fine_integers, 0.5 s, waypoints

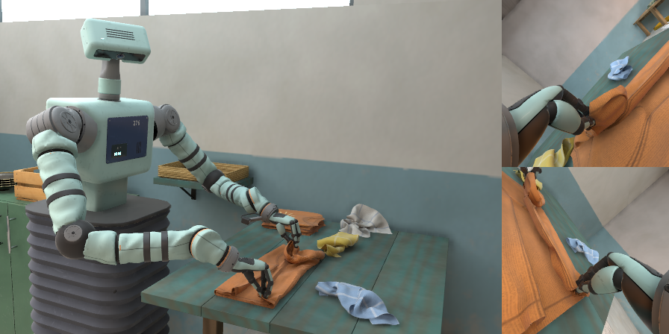R 581 -104 829, 30 17 -94, 81 47 34, 0, tips 11 35 105, 18 39 105, 3 42 107. L 562 196 860, 47 -8 -88, -87 14 -47, 0, tips 13 -34 103, 18 -43 106, 4 -30 101. Base. Camera 985 -1119 1324, -40 90 -16, 91 41 3
58108,-10396,82878,14633,25368,4422,0,1137,3539,10539,1846,3915,10455,294,4156,10677,56175,19552,86029,-17970,21166,-5376,0,1273,-3373,10342,1841,-4288,10577,443,-3027,10089,0,0,0

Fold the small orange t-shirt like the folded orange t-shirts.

58092,-10402,82888,14632,25368,4434,0,1918,7664,7988,1364,1411,8854,485,2457,9618,56099,19633,84380,-17920,20530,-5743,0,1800,-6778,8222,1436,-1476,8888,508,-2475,9680,4,21,1
